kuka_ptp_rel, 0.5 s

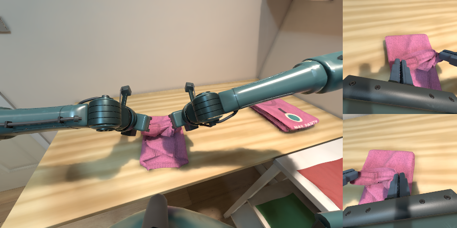R joints 115 34 -118 126 -127 58 -92, 473 -67 880, 64 22 -74, 33 -94 0, 3. L joints 89 40 -90 127 49 -73 72, 466 64 880, 63 -25 -74, -35 -93 1, 3. Torso joints 264. Base. Camera 115 -8 1204, 78 -7 -63, -9 -100 0

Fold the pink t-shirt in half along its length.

R: PTP_REL {A1 -4.86, A2 -0.09, A3 -1.47, A4 6.47, A5 -10.22, A6 4.81, A7 8.56}
R: GRIP(5.7)
L: PTP_REL {A1 -4.95, A2 0.48, A3 -3.11, A4 6.53, A5 -9.61, A6 -2.67, A7 6.30}
L: GRIP(0.1)
